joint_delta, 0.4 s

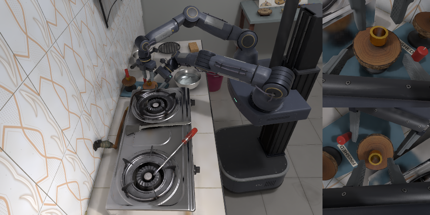R joints 7 62 35 53 129 -80 156, 638 -158 134, 0 0 -100, -76 65 0, 42. L joints -35 96 29 44 70 -82 113, 616 -171 63, 76 39 -51, 45 -89 0, 106. Torso joints 480. Base. Camera 569 955 932, 1 -73 -69, -99 8 -11

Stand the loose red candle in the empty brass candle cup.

R500499521490485479343500 L477393535631532427515500 B500500500
